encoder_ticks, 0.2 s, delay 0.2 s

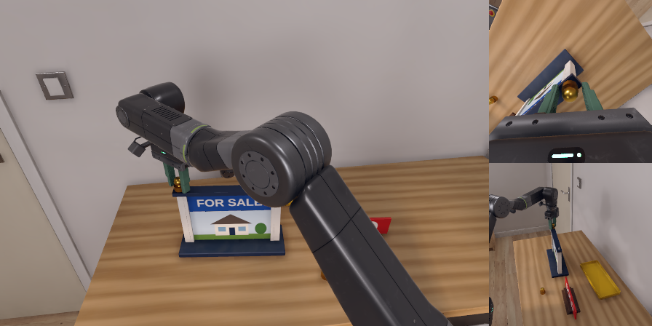R joints -46 56 31 0 93 86, 586 457 220, 0 0 -100, 64 77 0, 41. Torso joints 412. Camera -43 293 682, 84 -1 -54, -3 -100 -3
1521,2686,2396,2047,3110,3028,41,412

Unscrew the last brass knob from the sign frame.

1521,2682,2402,2049,3105,3610,41,412
